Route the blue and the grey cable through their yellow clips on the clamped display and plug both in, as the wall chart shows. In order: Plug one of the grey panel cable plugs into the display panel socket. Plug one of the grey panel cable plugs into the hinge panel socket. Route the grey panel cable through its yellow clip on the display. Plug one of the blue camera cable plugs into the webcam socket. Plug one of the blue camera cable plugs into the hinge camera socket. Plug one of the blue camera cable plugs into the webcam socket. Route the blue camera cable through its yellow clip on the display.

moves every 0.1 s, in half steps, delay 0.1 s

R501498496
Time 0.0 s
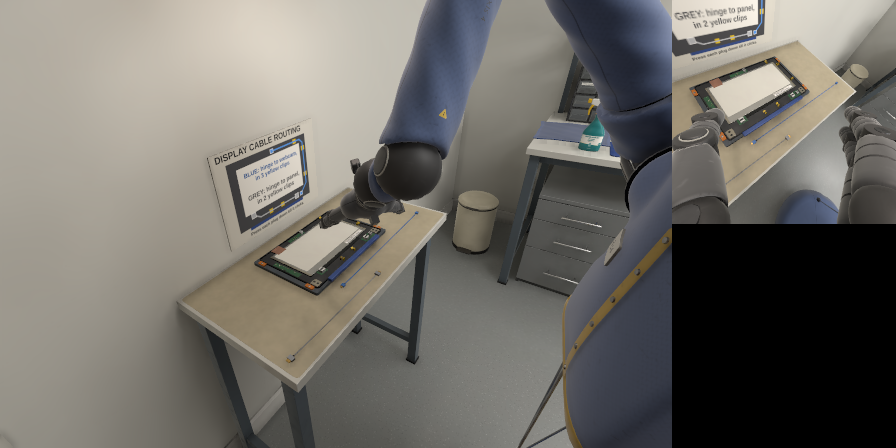C532 R512607427494565576597486519153t500408677i515590678m485590678e562461402

B501504496
B505515485
B511529470
B516541456
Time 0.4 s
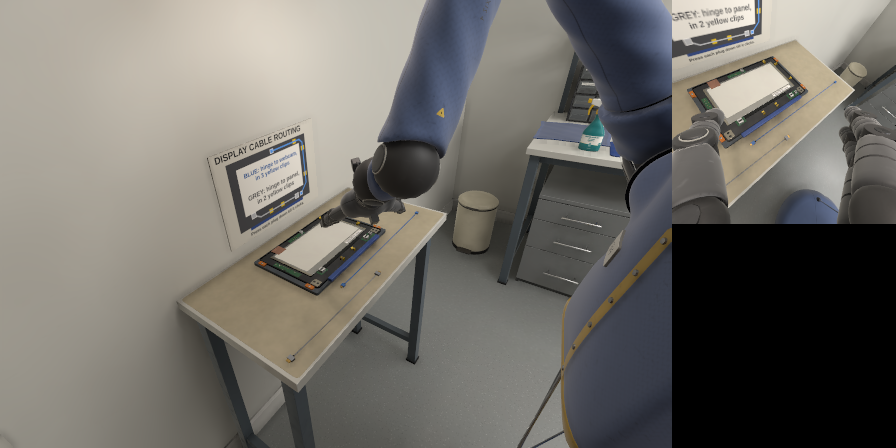C532 R512607428496566575598486516153t500408677i515590678m485590678e561461402

B520549447
B522555442
B522555441
B520551445
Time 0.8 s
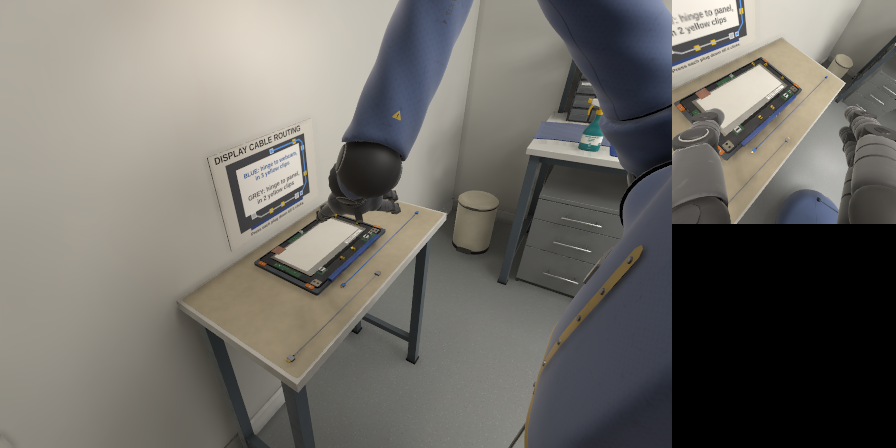C532 R510607432508565575599486501153t500408677i515590678m485590678e555461399

B517543455
B512531469
B506516483
hold
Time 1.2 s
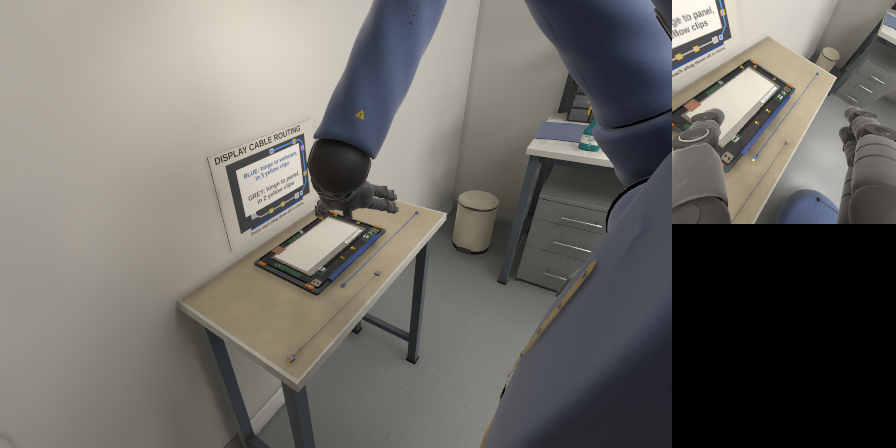C532 R509607435517565574598486490153t500408677i515590678m485590678e551461397

hold
hold
hold
hold
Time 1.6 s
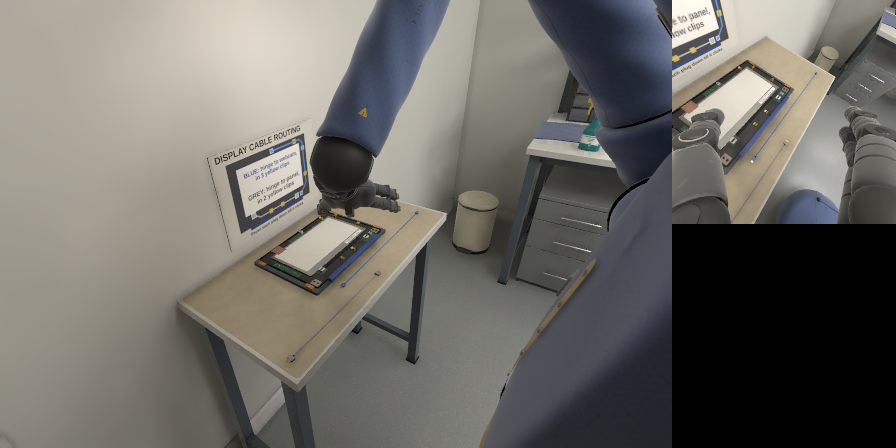C532 R510607436517565574598486489153t500408677i515590678m485590678e550461397

hold
Re492500503
Re487498506
Re482496508
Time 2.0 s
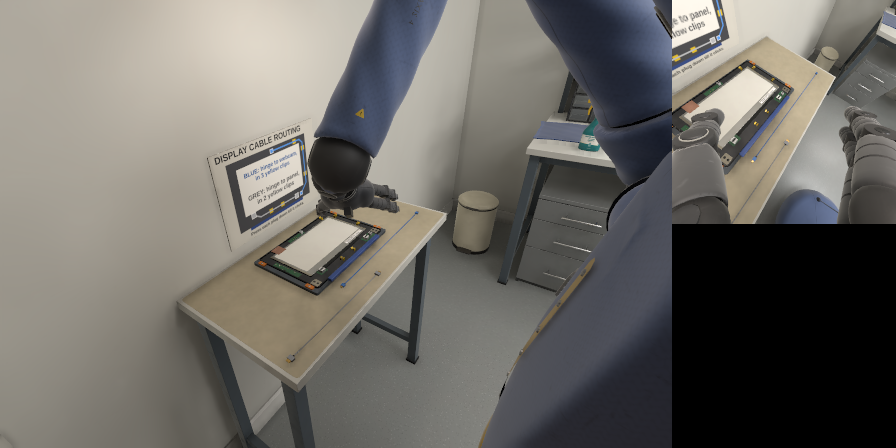C532 R510607435517565574598486489153t500408677i515590678m485590678e550461397

R501500496e477496508
Re474492507
Re471492508
Re469490509
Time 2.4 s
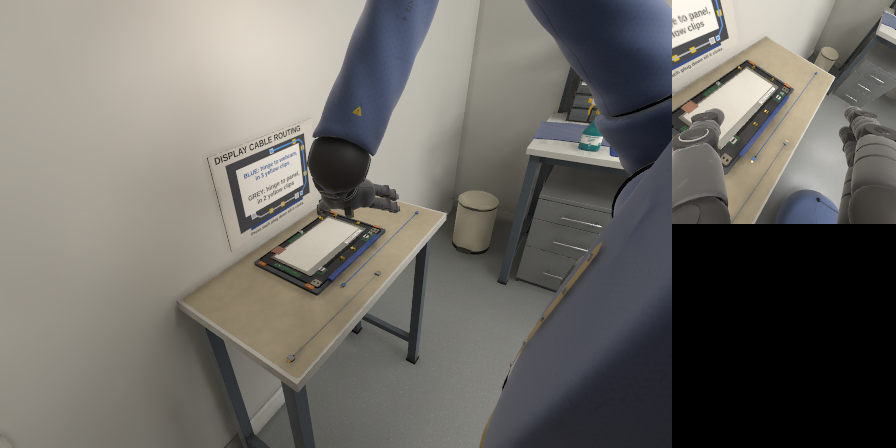C532 R510607436517565574598486489153t500408677i515590678m485590678e546459398

Re469490509
Re467492509
Re467492509
Re468492511
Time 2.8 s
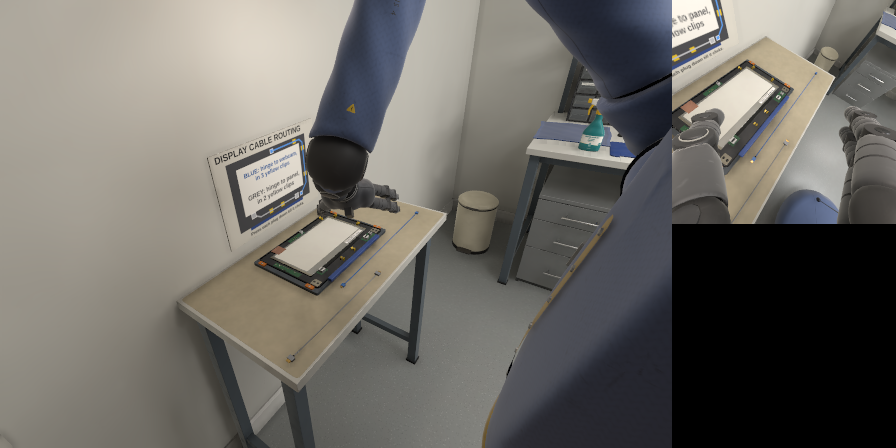C532 R510607436517565574598486489153t500408677i515590678m485590678e540456399

Re469492509
Re469492509
Re469492507
Re474494507
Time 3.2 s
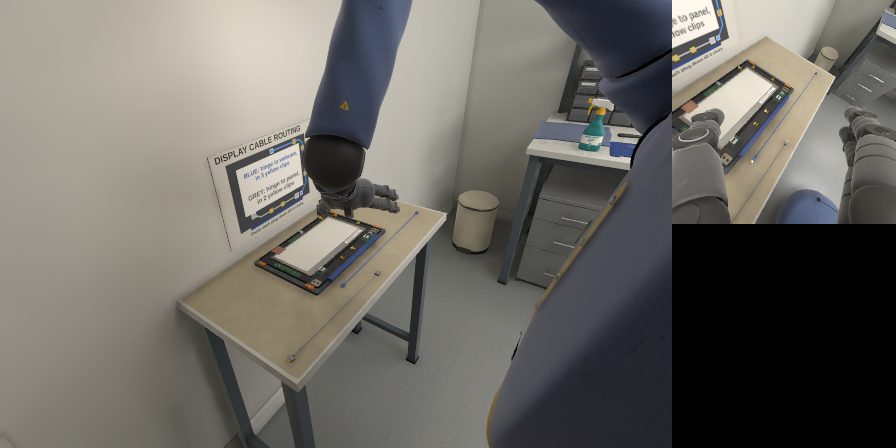C532 R510607435517565574598486489153t500408677i515590678m485590678e533454401

Re478494507
R499496497e482496508
Re484496507
R501496496
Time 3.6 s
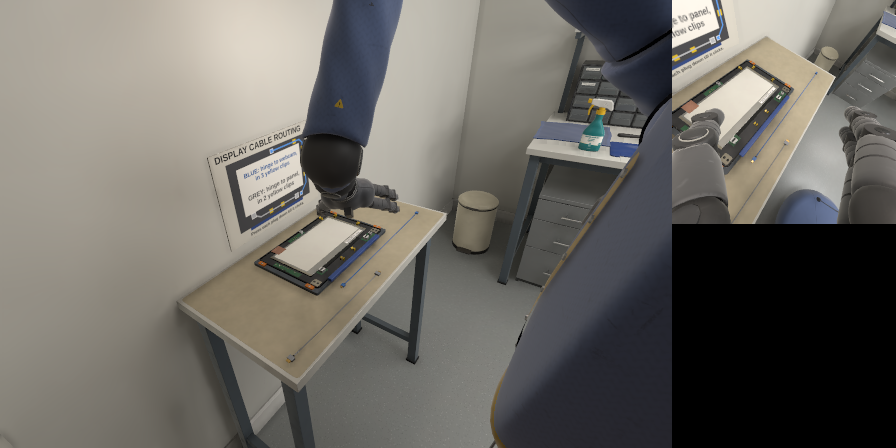C532 R510607435517565574598486489153t500408677i515590678m485590678e529453401

R501496496e494500504
Re496500505
hold
hold
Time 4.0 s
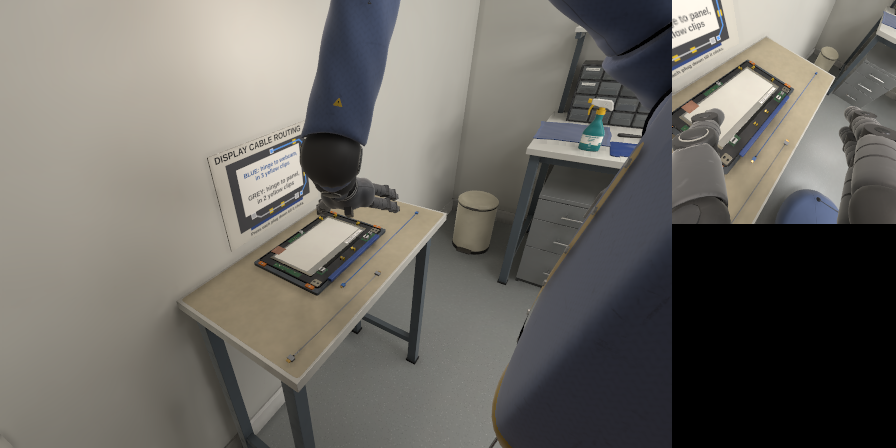C532 R510607435517565574598486489153t500408677i515590678m485590678e527452402

hold
hold
Re501508520
Re501518541
Re502520539
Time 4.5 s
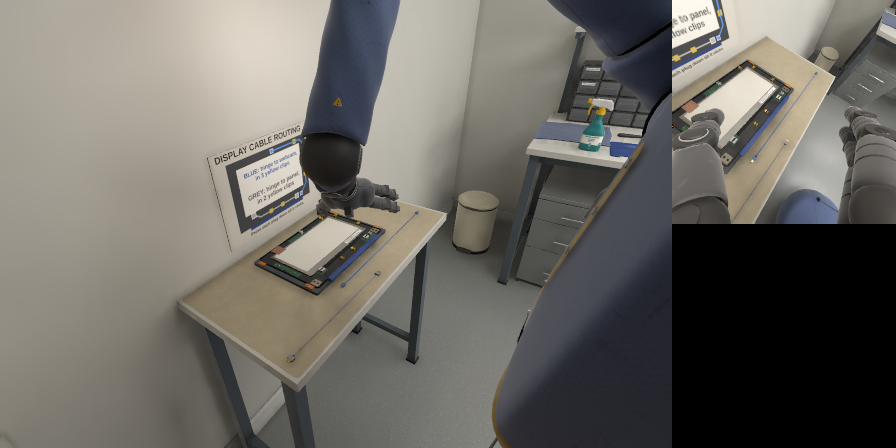C532 R510607435517565574598486489153t500408677i515590678m485590678e527452403

hold
hold
hold
hold
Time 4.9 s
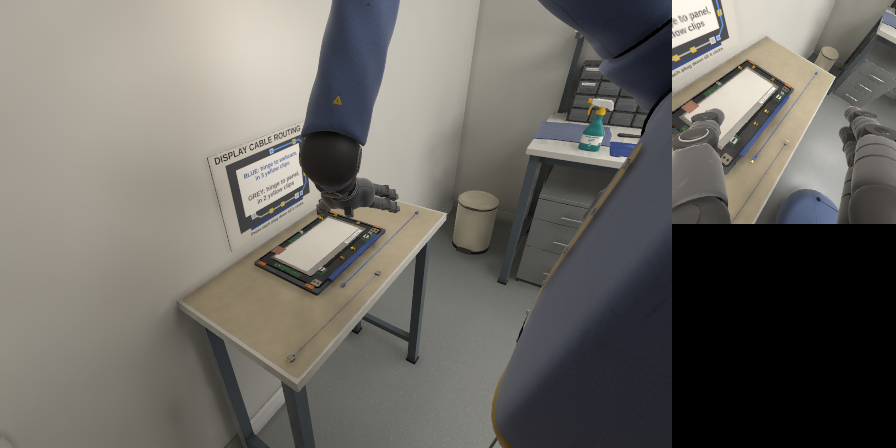C532 R510607435517565574598486489153t500408677i515590678m485590678e528454407

hold
hold
B498505500
B494517501
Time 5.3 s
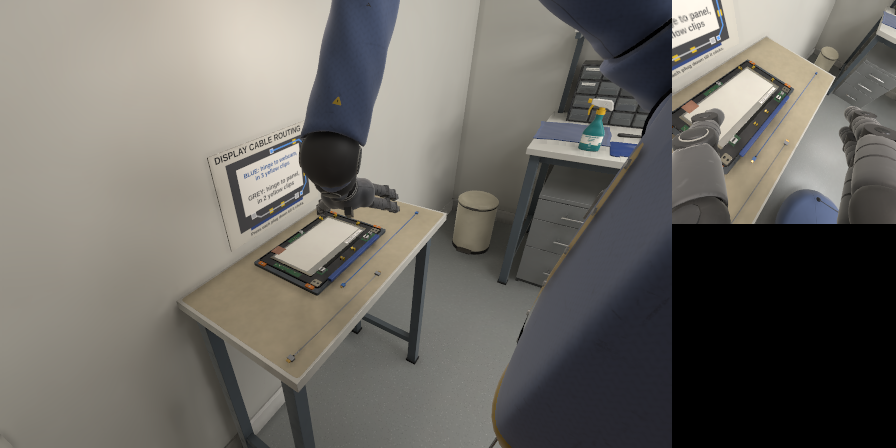C532 R510607435517565574598486489153t500408677i515590678m485590678e528454407

B488531503
B483542504
B481548505
B481549505
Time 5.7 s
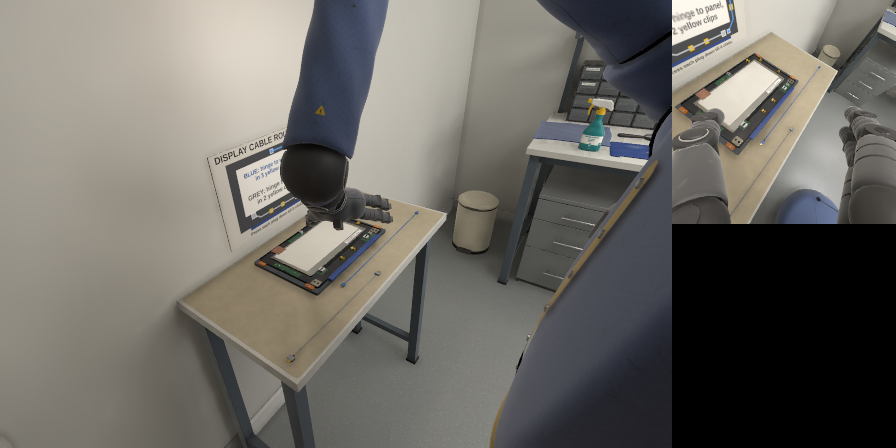C532 R503607421517565574599486490153t500408677i515590678m485590678e522454395

B484543505
B489530504
B494515502
hold
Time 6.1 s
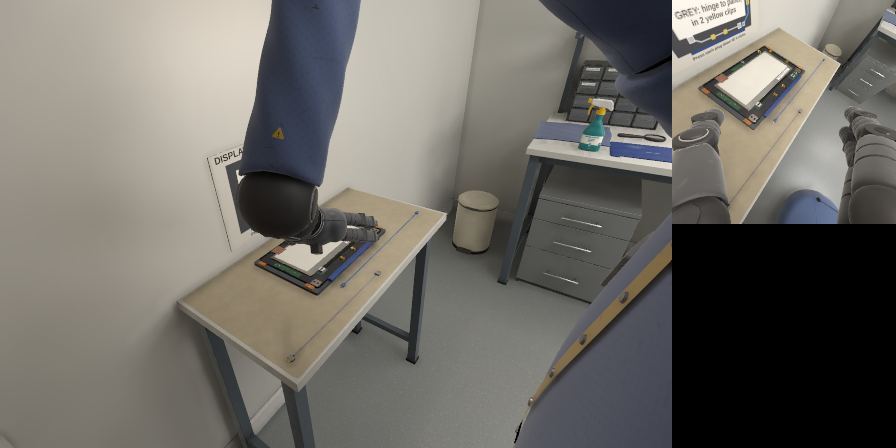C532 R494607404516565574599486491153t500408677i515590678m485590678e513455378

hold
hold
hold
R497500490495514507500t500503500i500497500m500497500
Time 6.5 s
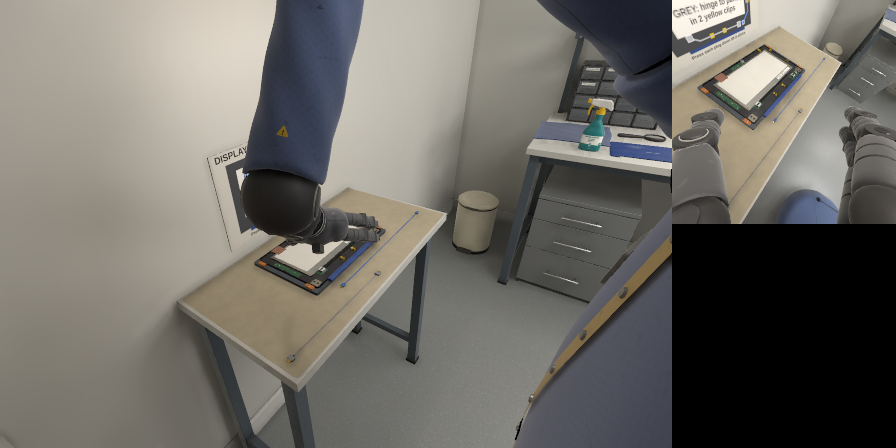C532 R495607405516565574599486491153t500408677i515590678m485590678e513455377

R495506492490526513500t500512500i500489500m500489500
R493510495486532518500i500488500m500488500
R494510493486532518500t500510499i500489499m500489499
R495508492486532518500t500508499i500490499m500490499
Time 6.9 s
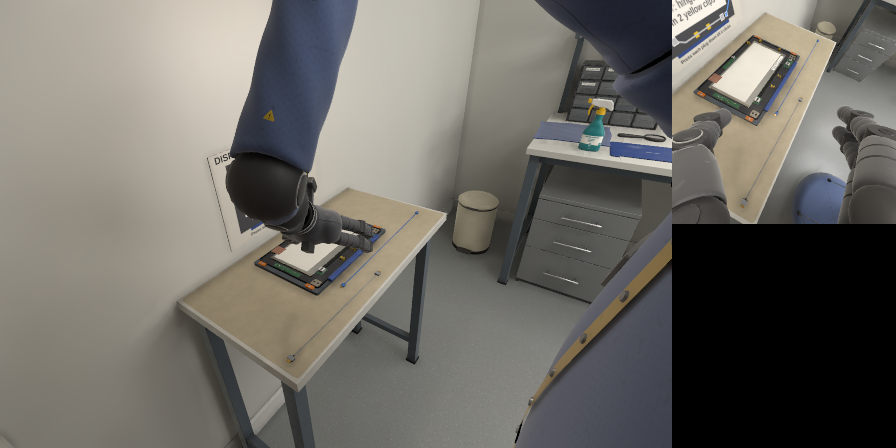C532 R494609403522572566597494475137t500419677i515579679m485579679e516455384

R495508490486532518500t500507500i500489500m500489500
R495508492486532518500t500506500i500488500m500488500
R493510491486532518500t500506500i500488500m500488500e530510556
R495510492487532516500t500507500i500488500m500488500
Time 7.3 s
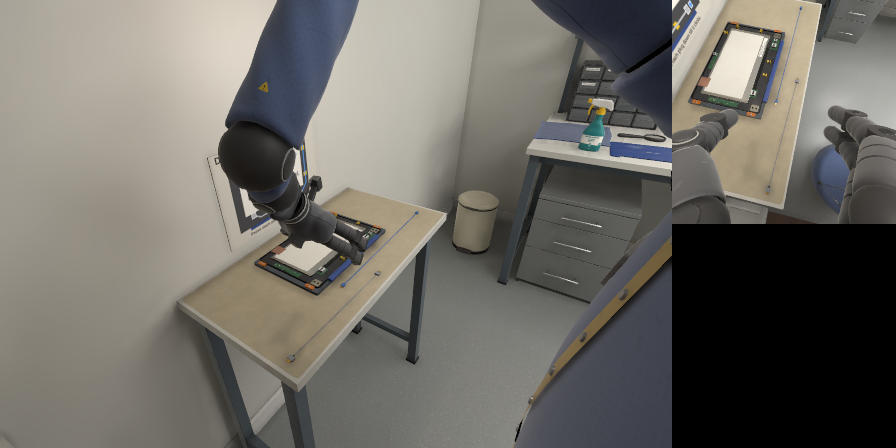C532 R493611402526581553588503453116t500428677i515566678m485566678e522456396

R495508492487532516500t500508500i500488500m500488500
R495508492486532518500t500508500i500488500m500488500
R494510493486532518500t500509500i500488500m500488500
R497510492486532518500t500509500i500488500m500488500
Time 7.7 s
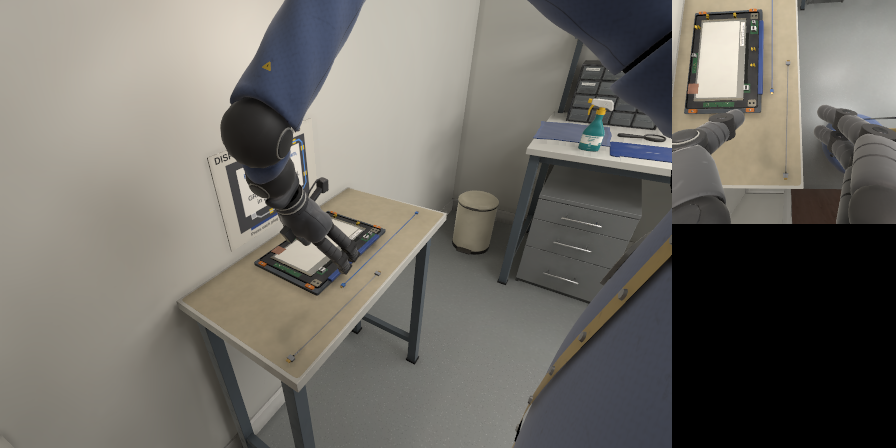C532 R491614400526588539574508433093t500437677i515552678m485552678e529458408

R495508492486532518500t500510500i500488500m500488500
R495508490486532518500t500510500i500488500m500488500e545520560
R497510490486532518500t500510500i500488500m500488500
R497510490486532518500t500512500i500488500m500488500
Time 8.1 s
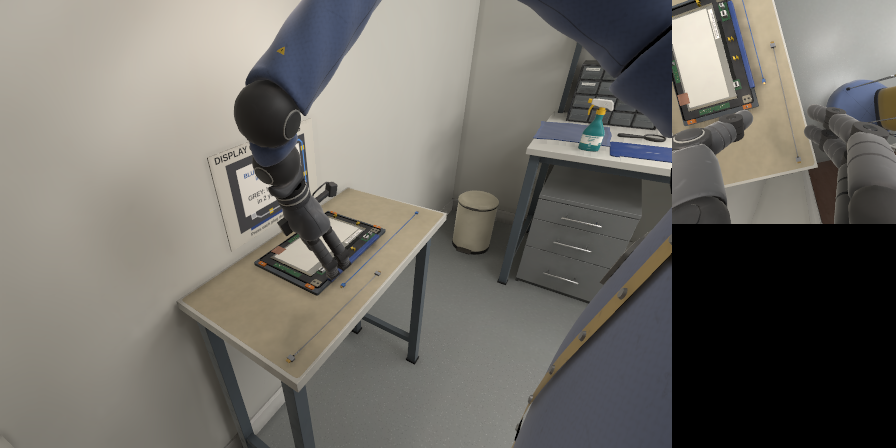C532 R490617399521594525555510417067t500448677i515538678m485538678e538462421

R497510492486532518500t500512500i500495500m500495500
R495510492486532518500t500512500i500495500m500495500
R497510492487532516500t500512500i500496500m500496500
R495510490487532516500t500508500i500499500m500499500
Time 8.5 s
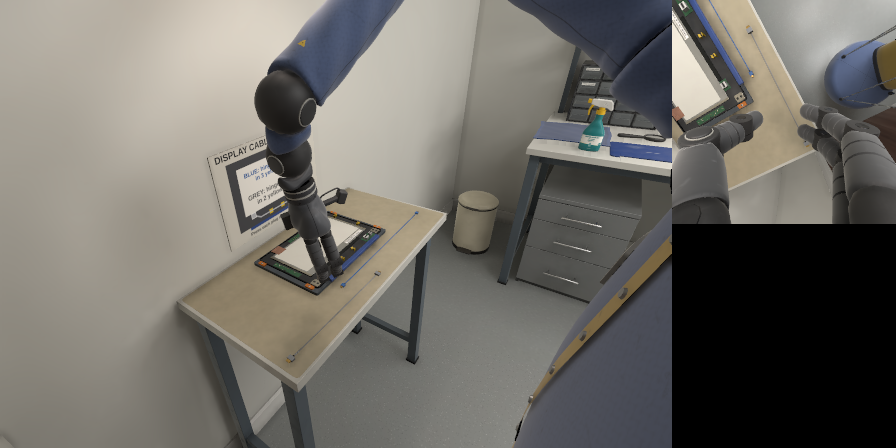C532 R489619398513598512533507406045t500462677i515529678m485529678e548468434

R495510490489534517500t500507498i500493498m500493498e551532552
R495510490490534513500t500503500i500499500m500499500e540530541
R496510488492534510500t500508498i500494499m500494499e528528532
R495512485497534503500t500517495i500488497m500488497
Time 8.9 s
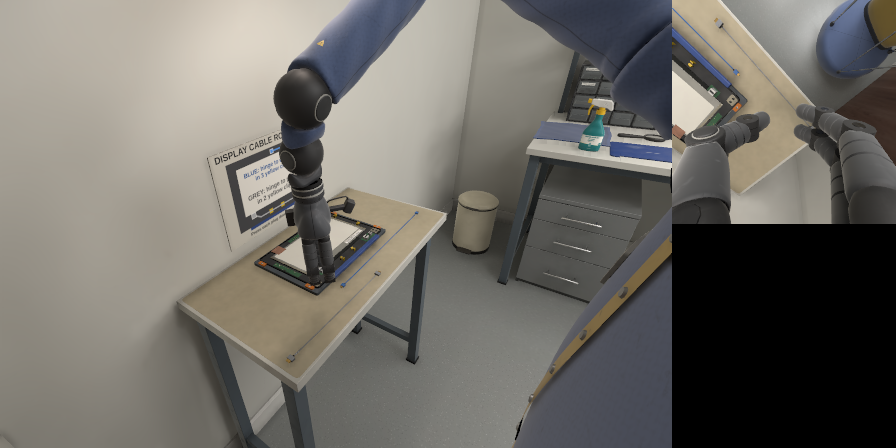C532 R488622396505600502508502400033t500470676i515525677m485525677e557474443

R492512486501536498500t500502500i500499500m500499500
R491514484502536494500t500496502i500505501m500505501
R491514484502536490500
R493514484502536488500
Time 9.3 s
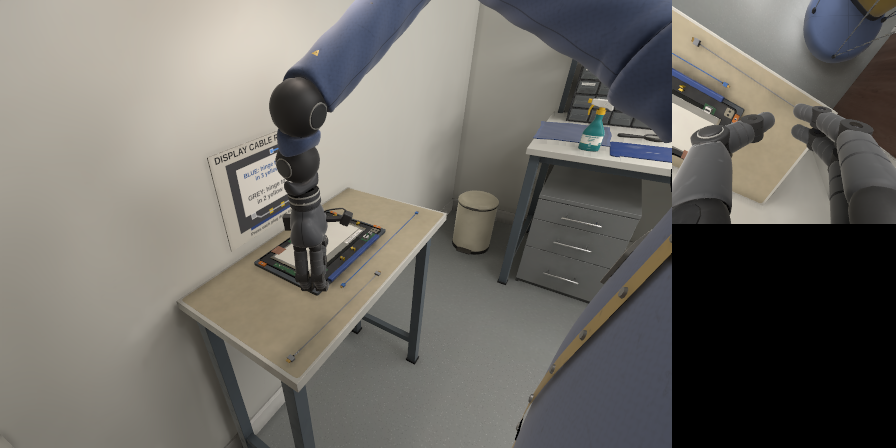C532 R487625393507600501482502402026t500474676i515523677m485523677e555478445

R491512484504538491500e466520489
R494514483504538491500e468520490
R493512484504538491500
R491512484504538489500
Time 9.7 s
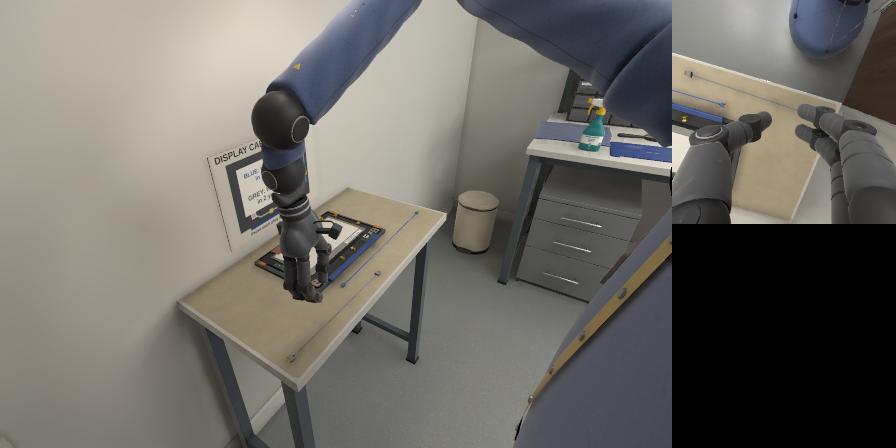C532 R485628390515599500456506410032t500472677i515526678m485526678e548482442

R491514484502536490500
R491514484502536490500
R493514484504536491500
R493514484504538489500e474528494
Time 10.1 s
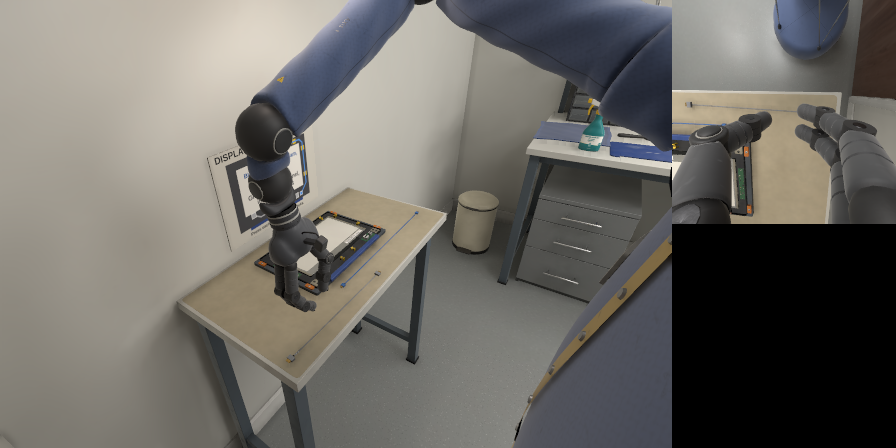C532 R484632388521598496434512425032t500472677i515526678m485526678e542488442

R493514484504538489500e479528498
R491514484504538491500e481532499
R491514484502536490500e484536502
R492512486502536490500e489536506
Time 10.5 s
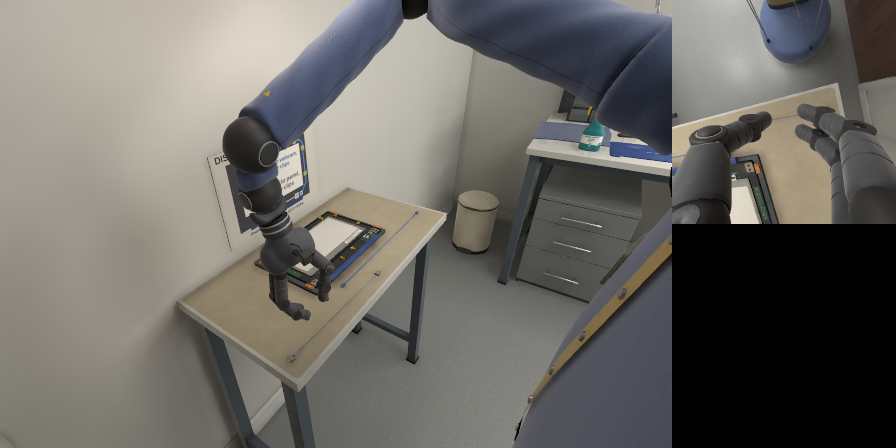C532 R482635385527596492418519447032t500472677i515526678m485526678e538494441

R493514484504538491500e489536506
R493514484504538491500e491538507
R493514484504538491500e492538505
R493514484502536490500e495538509
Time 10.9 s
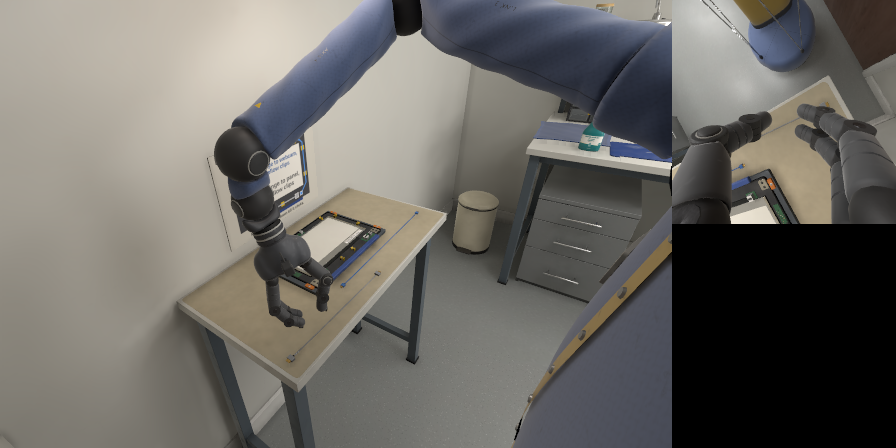C532 R481638382531594486408526471032t500472677i515526678m485526678e535501442

R493514484502536490500e496538509
R493514484504538491500
R494514487504536491500
R497508490502522494500
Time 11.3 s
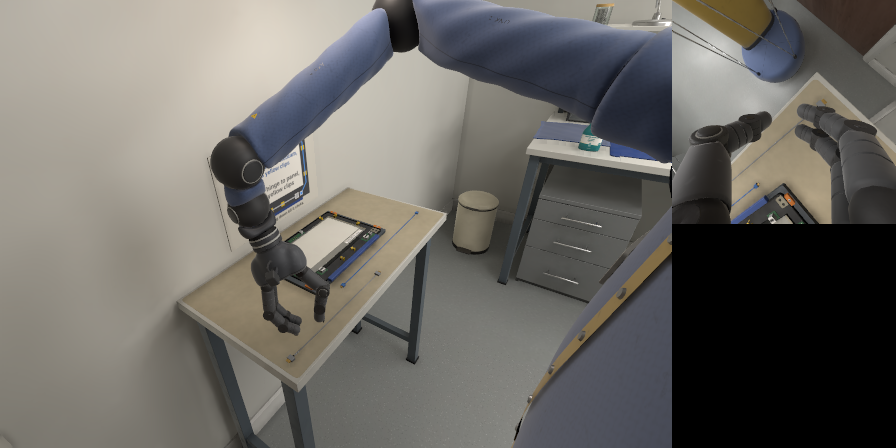C532 R479642379533592479406534497032t500472677i515526678m485526678e534508443

R498500495501508498500
hold
hold
hold
hold
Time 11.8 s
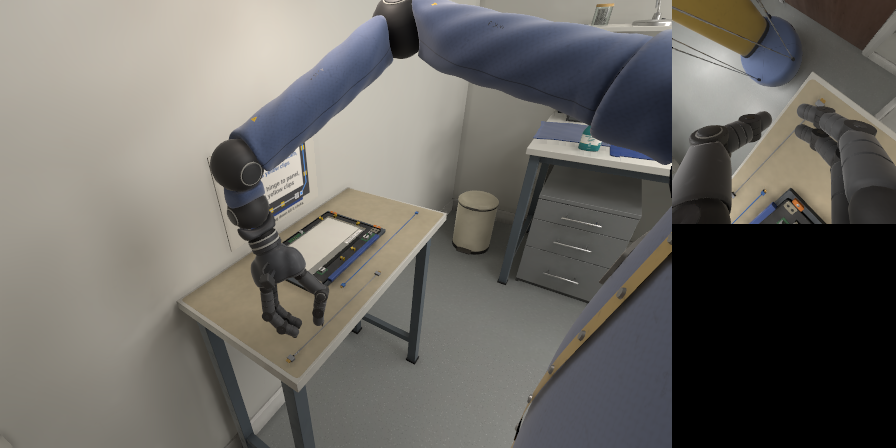C532 R479642379534591477406535503032t500472677i515526678m485526678e535511444

R500498496
R500496494
hold
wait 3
R499500497e496500499
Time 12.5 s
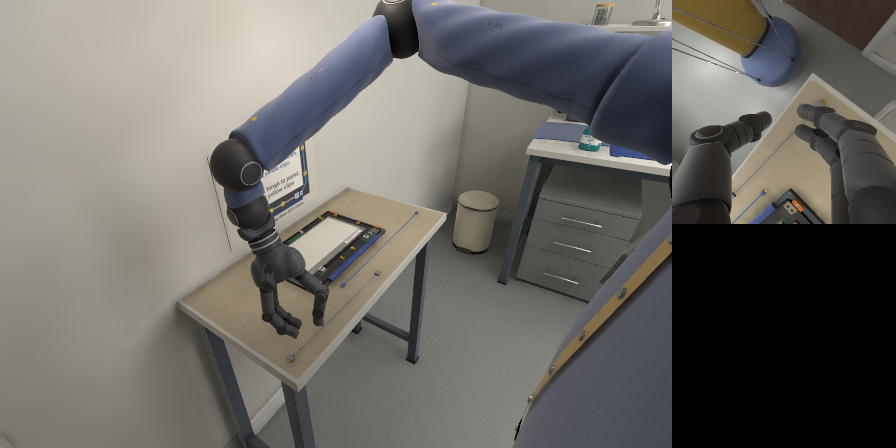C532 R479642378534591477406535503032t500472677i515526678m485526678e535511444

Re494498498
Re494496500
Re494496500
Re492492499
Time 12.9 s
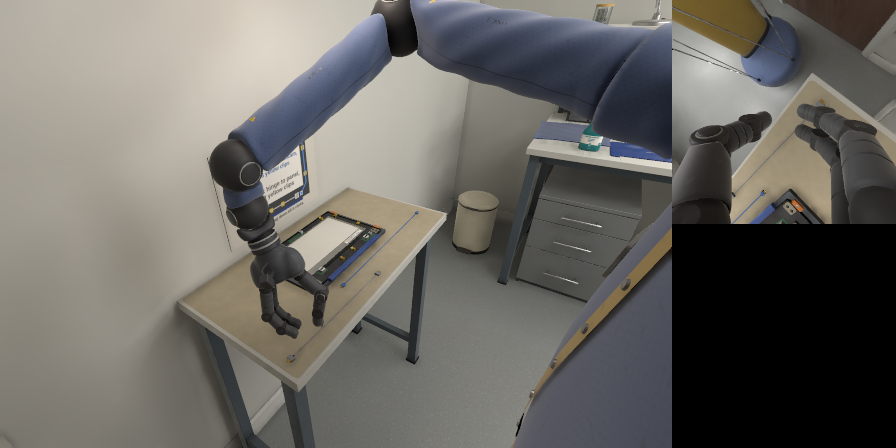C532 R479642378534591477407535503032t500472677i515526678m485526678e534510444

Re492494499
R501498498e493492502
Re491492501
Re490488498
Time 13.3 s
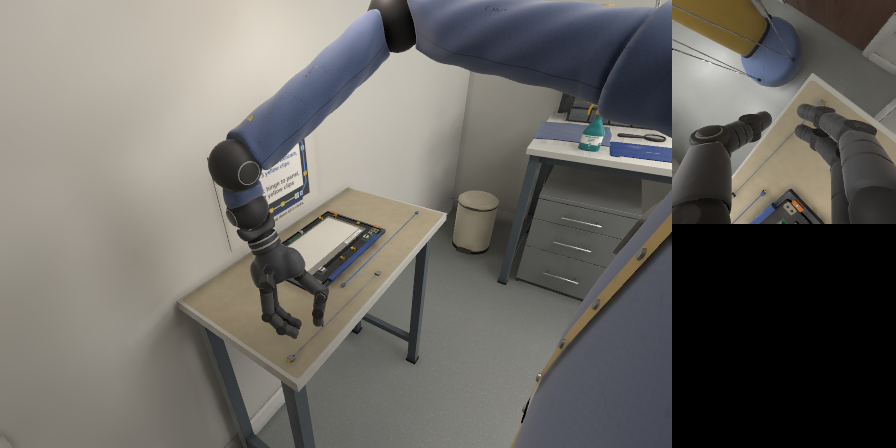C532 R479642378534591477407536503032t500472677i515526678m485526678e532508444

Re490488498
Re490488498
Re491488496
Re493490497
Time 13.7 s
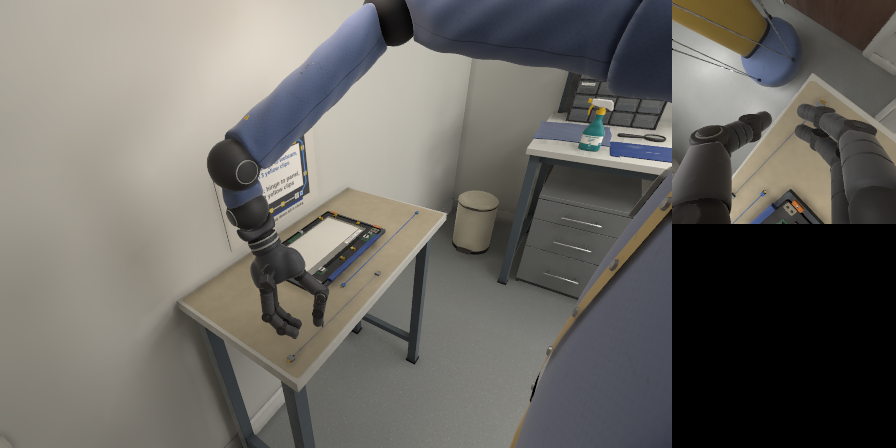C532 R479642378534591477407536503032t500472677i515526678m485526678e530505443

R500498496e493492497
Re493492497
hold
R501496498e496494499
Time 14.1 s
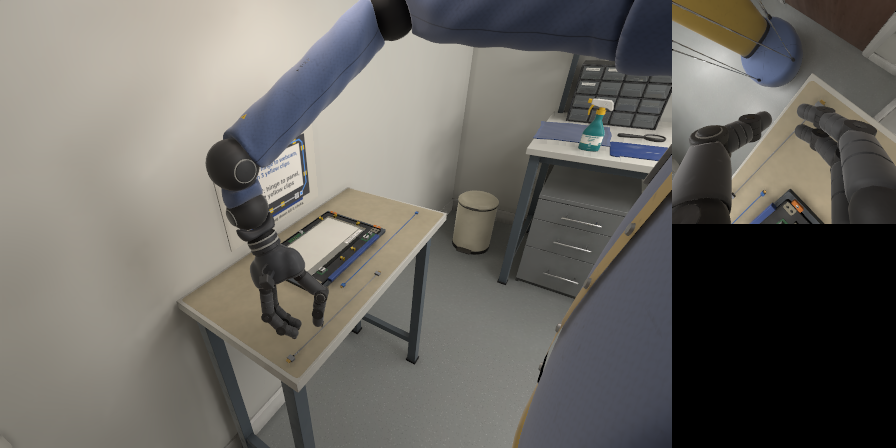C532 R479642378534591477407536503032t500472677i515526678m485526678e529503443

Re498498499
hold
hold
hold
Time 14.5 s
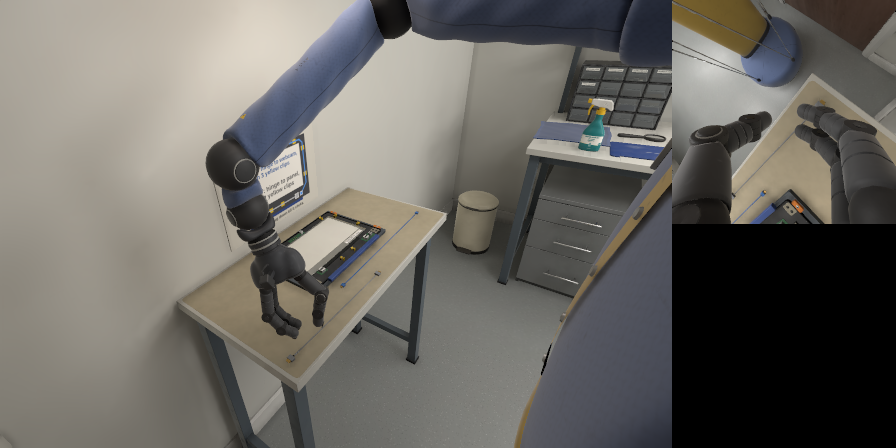C532 R479642378534591477407535503032t500472677i515526678m485526678e528502442

hold
hold
Rt500478500i500485498m500485498
Ri500480493m500480493
Rt500479499i500480492m500480492
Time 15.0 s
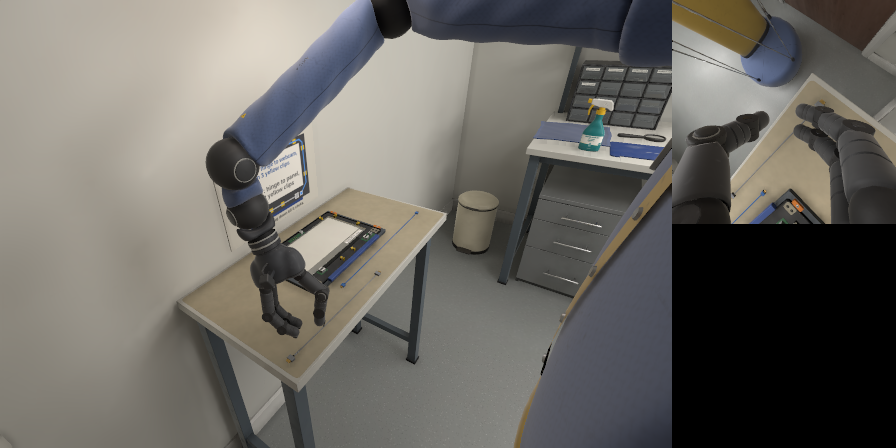C532 R479642378534591477406535503035t500463677i515520677m485520677e528502442

Rt500490500i500481492m500481492
Rt500496500i500487495m500487495
hold
hold
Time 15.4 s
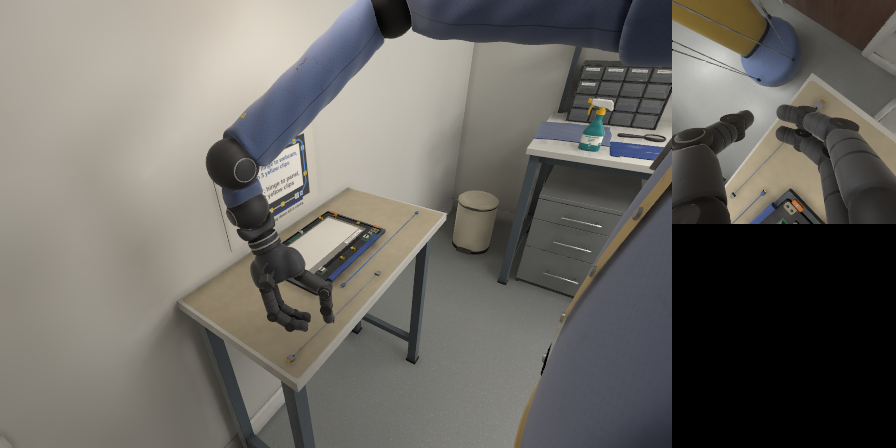C532 R479642378534591477407535503028t500448677i515499668m485499668e528502442

hold
hold
R496518499
R492540499
R490552498e481540488
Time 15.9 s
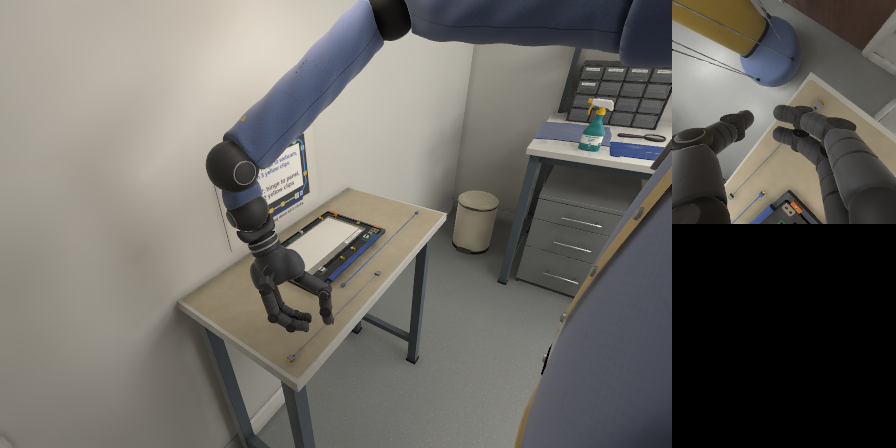C532 R478646379534591477407535503026t500448677i515496667m485496667e527505442

R489550500e480532486
R490546498
R494542500
R496532499
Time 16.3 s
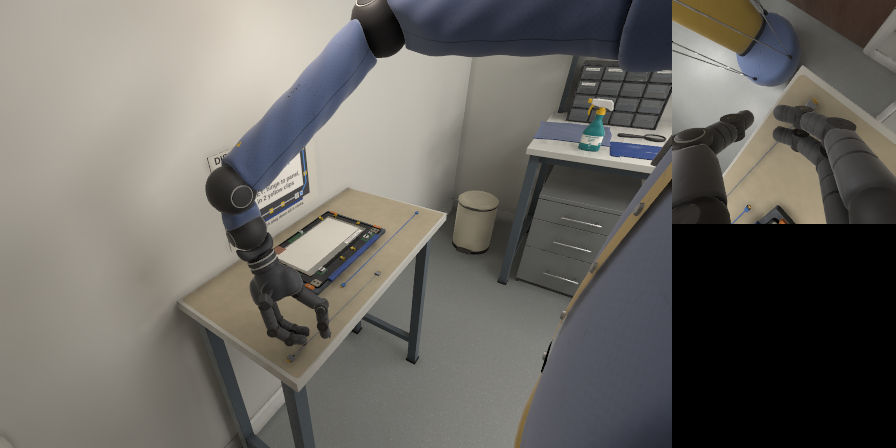C532 R476656379534591477407536503026t500448677i515496667m485496667e524510439

R496522499
R497518497
R499512497
R501506498
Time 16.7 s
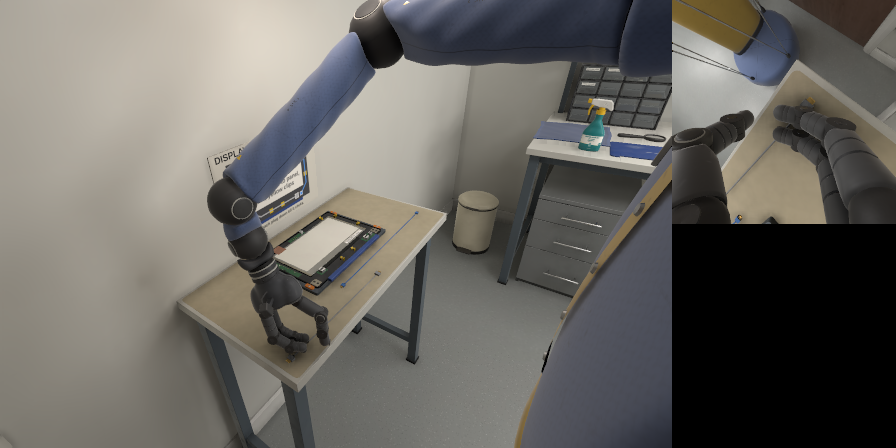C532 R476661379534591477407536503026t500448677i515496667m485496667e523515438

hold
hold
hold
R499500497
R499502497
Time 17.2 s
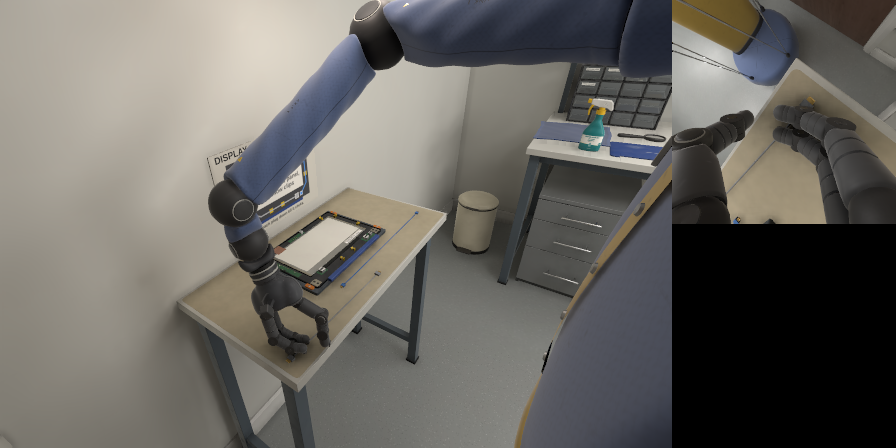C532 R476662379534591477407535503026t500448677i515496667m485496667e523515438

hold
hold
R501498496
hold
hold
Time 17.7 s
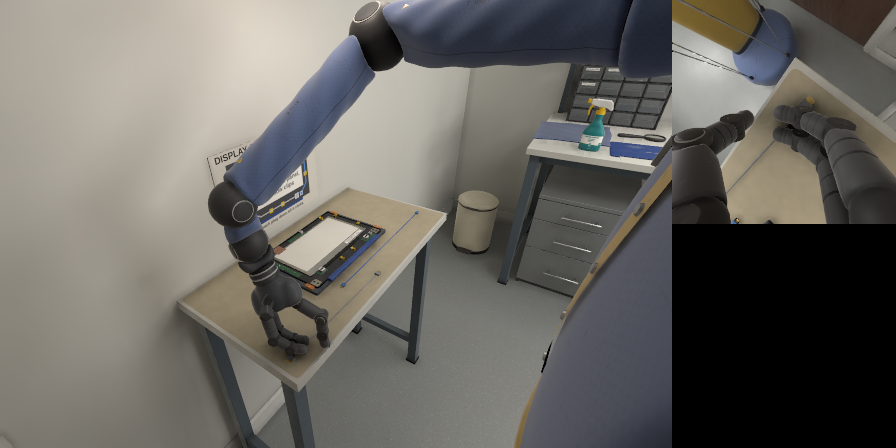C532 R476662379534591477407535503026t500448677i515496667m485496667e523516438

R499500497
R499504497
hold
hold
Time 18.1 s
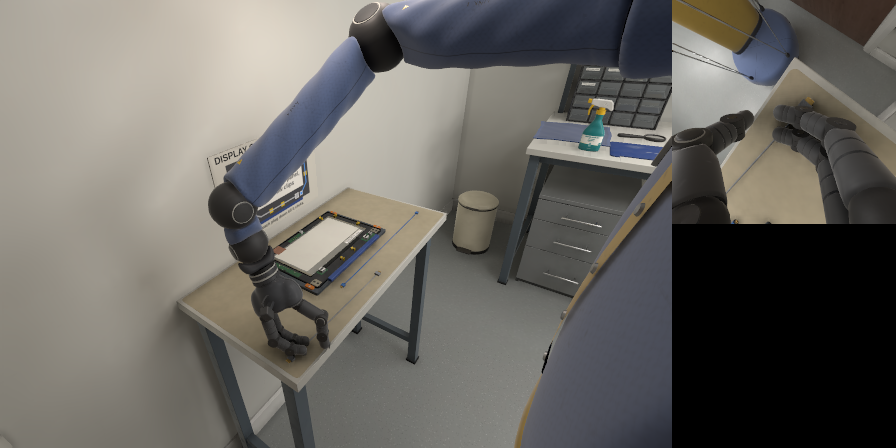C532 R476663379534591477407535503025t500448677i515496667m485496667e523516438

hold
R501502498
R501504498
hold
Rm500502502
Rm500504503
Ri500501500m500505504
R502502494m500507504
R503502486500496500500m500508505
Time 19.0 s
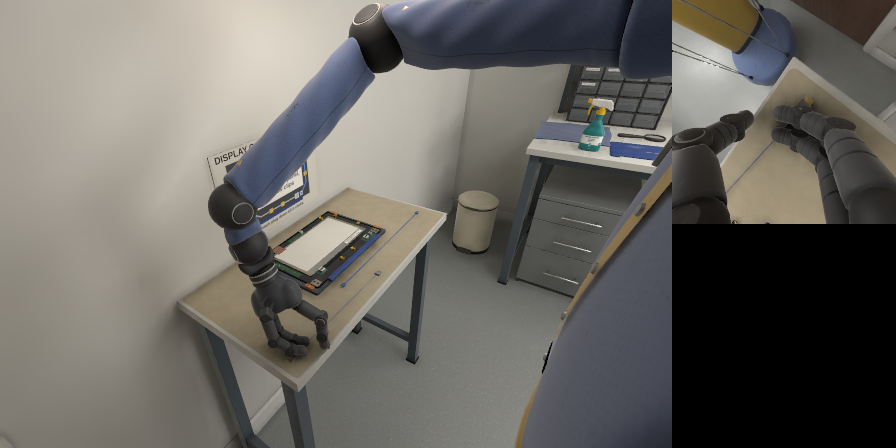C532 R476663379534591477406535503025t500448677i515496667m485495666e523517438

R506502474498494499500i500502500m500509505
R504502467498492499500i500502501m500510506e479500481
R505502465500492500500m500511506e479502481
R503504465500492500500i500501501e479508481
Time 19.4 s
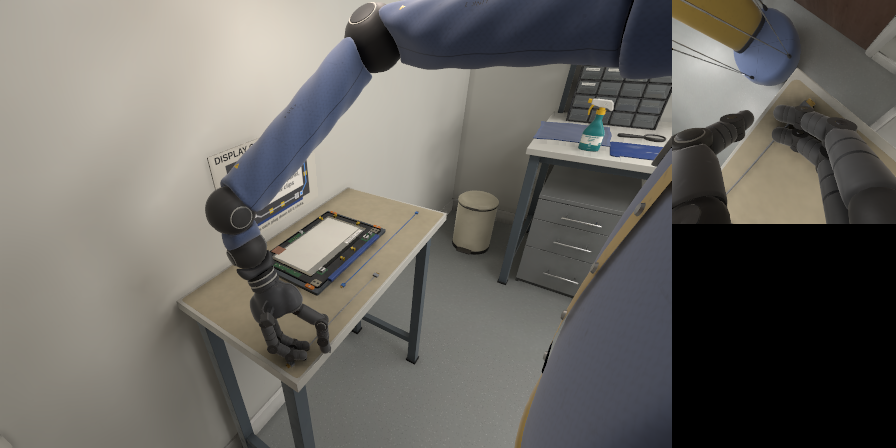C532 R476663375535591479406535499026t500448677i515497667m485496667e521516436

R504504467500492500500i500499501m500511506
R504504478
Ri500498501m500510507
Ri500499500
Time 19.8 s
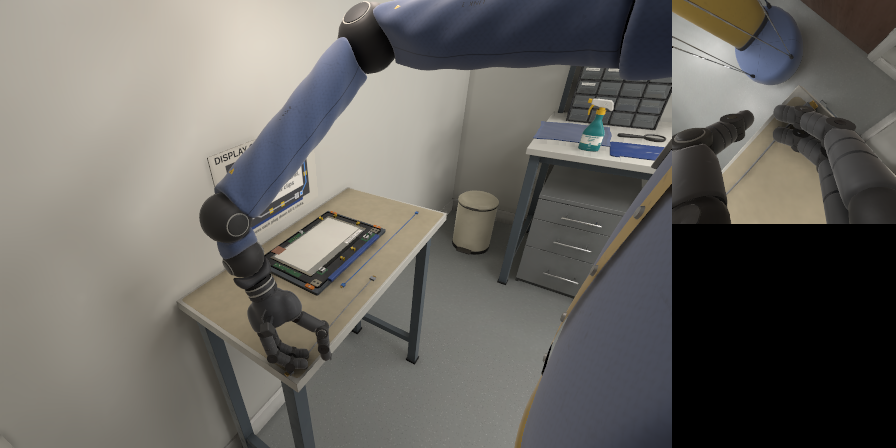C532 R477663371535592481407535495026t500448677i515496668m485497667e518516433

Ri500500499m500508507
R500504494m500508506
R498504484m500507506
R495504474
R493504469m500509505
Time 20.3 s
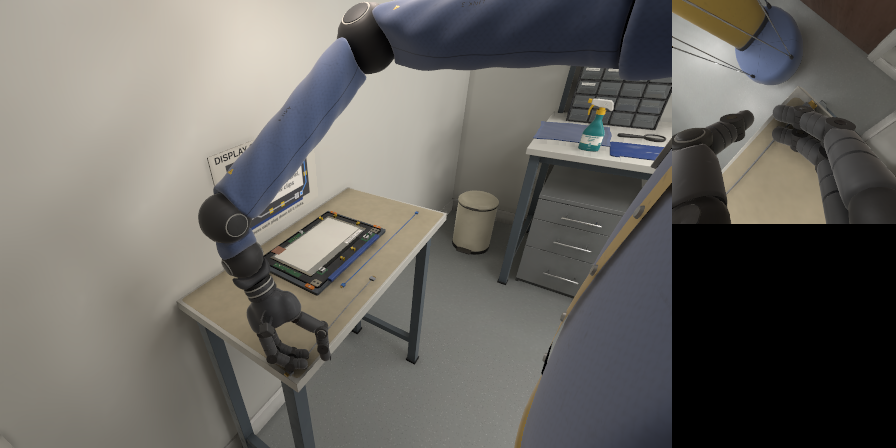C532 R476663370536591481407535495025t500448677i515496667m485495667e517516432

R491502469m500506503
R491502469m500503501
R491502473m500502500
R495500481
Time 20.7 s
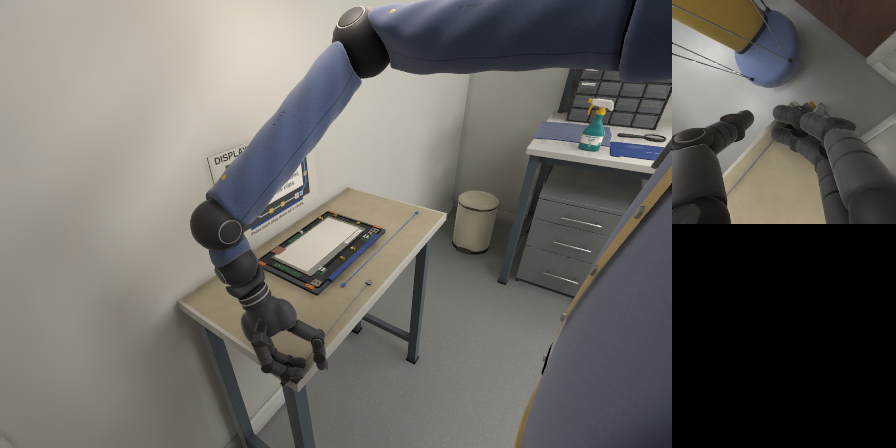C532 R474663364536591481407535495025t500448677i515496667m485494667e515518430

Rm500502501
Rm500504502
R501500498m500503502
hold
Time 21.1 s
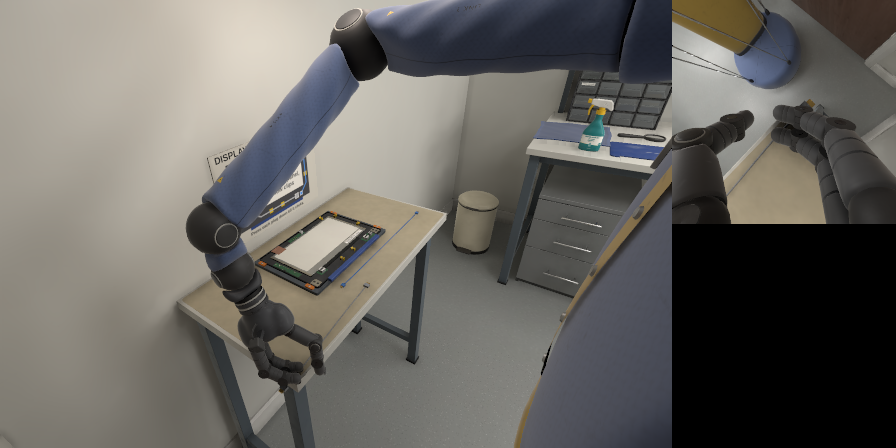C532 R474663362536591480407535495025t500448677i515496667m485494666e514518429

R501498498m500504503
R501496498m500506504
R501492498m500505504
R501490496m500502501e498494499
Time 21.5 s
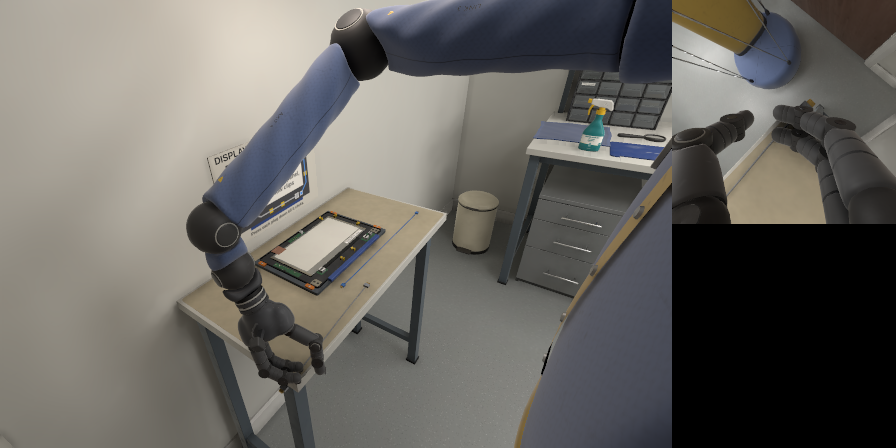C532 R474663362536591480407535495025t500448677i515496667m485495667e514518429

R501486496m500500499e496492499
R504482495m500499499e502486501
R506478496m500499499
R510476495
